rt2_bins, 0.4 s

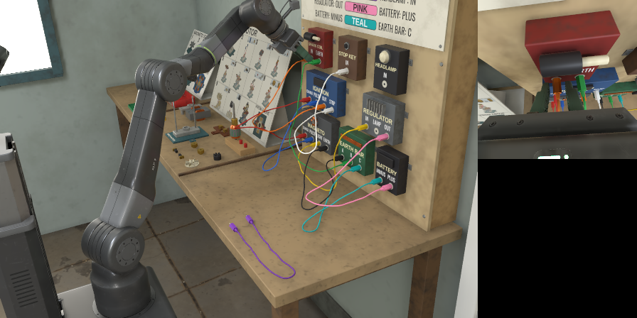R 753 206 1173, 71 -1 -71, -2 -100 0, 26. Base. Camera -46 -1096 1541, 36 84 -42, 91 -42 -6

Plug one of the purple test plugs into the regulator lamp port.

0 118 128 129 128 128 130 194 128 128 128
